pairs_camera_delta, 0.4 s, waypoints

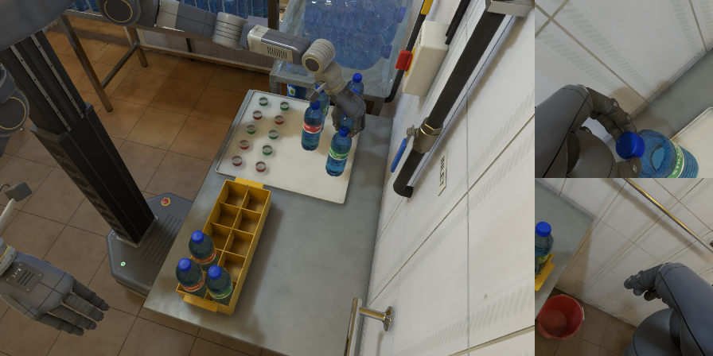R -342 209 631, 0 56 83, 92 33 -23, 96, tips 15 -12 123, 21 106 124, 4 106 125, -13 107 122, -28 104 102. L 227 -141 1045, 0 56 83, -90 -36 25, 21, tips 15 -28 124, 25 -65 125, 7 -64 125, -10 -41 63, -21 -39 57. Base. Camera 995, -1 -56 -83

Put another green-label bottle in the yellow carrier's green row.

R: position x=+0 y=+0 z=+0 rotation rx=-0.1 ry=+0.0 rz=+0.0 | L: position x=+0 y=-12 z=-18 grip=-15 thumb thumb_x=+4 thumb_y=-31 thumb_z=-11 index index_x=-3 index_y=+19 index_z=-6 middle middle_x=-2 middle_y=+15 middle_z=-6 ring ring_x=+0 ring_y=+0 ring_z=-3 little little_x=+0 little_y=-1 little_z=-3 | base forward=+0 left=+0 turn_left=+0.0
